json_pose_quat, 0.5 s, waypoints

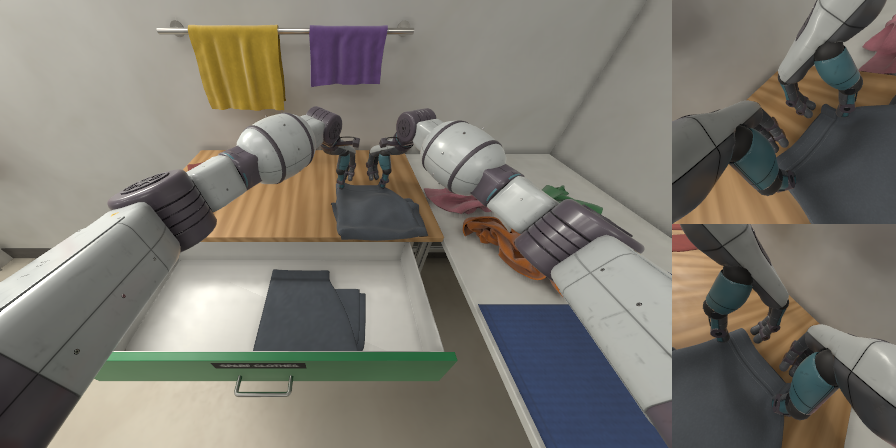R 1002 -153 203, -6 2 -100, 92 38 -5, 45, tips 21 26 153, 30 91 154, 6 91 154. L 1000 -33 202, -7 -3 -100, -92 38 6, 45, tips 21 -26 153, 30 -91 155, 6 -91 154. Base. Head 0 42. Camera 236 0 673, 74 0 -67, 0 -100 0
{"right": {"position": [1.002, -0.153, 0.203], "rotation": [0.032, -0.556, -0.831, 0.008], "gripper": 0.045, "thumb": [0.021, 0.026, 0.153], "index": [0.030, 0.091, 0.154], "middle": [0.006, 0.091, 0.154]}, "left": {"position": [1.000, -0.033, 0.202], "rotation": [0.038, 0.557, -0.829, -0.010], "gripper": 0.045, "thumb": [0.021, -0.026, 0.153], "index": [0.030, -0.091, 0.155], "middle": [0.006, -0.091, 0.154]}, "base": [0.000, 0.000, 0.000], "head": [0.000, 0.734]}

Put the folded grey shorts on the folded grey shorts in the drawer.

{"right": {"position": [1.003, -0.153, 0.199], "thumb": [0.021, 0.024, 0.153], "index": [0.030, 0.092, 0.154], "middle": [0.006, 0.092, 0.154]}, "left": {"position": [1.002, -0.034, 0.198], "thumb": [0.021, -0.024, 0.153], "index": [0.030, -0.092, 0.155], "middle": [0.006, -0.092, 0.154]}}
